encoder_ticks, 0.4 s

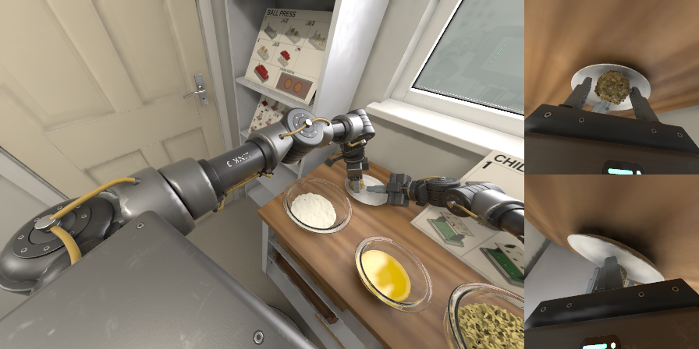R joints 84 15 -119 50 -11 36 -146, 729 -61 24, 21 74 -64, -80 -25 -55, 0. L joints 90 -8 -120 28 -50 38 68, 712 -4 40, 10 -39 -91, 97 25 0, 69. Torso joints 646. Base. Head 34 46. Camera 115 45 563, 58 39 -72, 57 -83 0
3008,2220,692,2619,1923,2454,382,0,3071,1953,682,2372,1483,2475,2826,69,646,0,0,2048,2439,2568

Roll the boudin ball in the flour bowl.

3003,2216,690,2609,1923,2457,381,0,3048,1920,622,2311,1524,2526,2850,66,646,0,0,2048,2439,2567
